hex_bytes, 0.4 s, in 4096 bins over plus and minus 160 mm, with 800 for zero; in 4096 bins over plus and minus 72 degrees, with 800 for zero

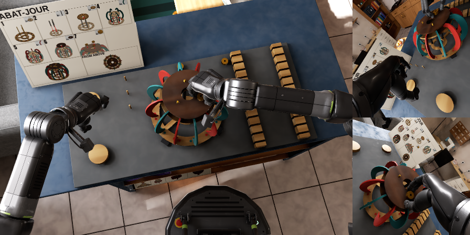R 68 959 330, 1 100 0, -73 0 68, 30, tips 15 24 125, 24 69 126, 7 69 126, -10 40 65, -21 39 59. L -243 953 266, 0 100 0, -54 0 -84, 41, tips 16 -9 117, 15 -86 118, 6 -43 74, -10 -41 66, -22 -39 59. Base. Camera 1165, -1 96 27, 100 1 0

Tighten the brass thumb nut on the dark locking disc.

7F88087FE8017F441CB147F98187FD8008008008008008008008008008008008007FB7FE804800800800938800800800800800800800800800800800800800800800800800800
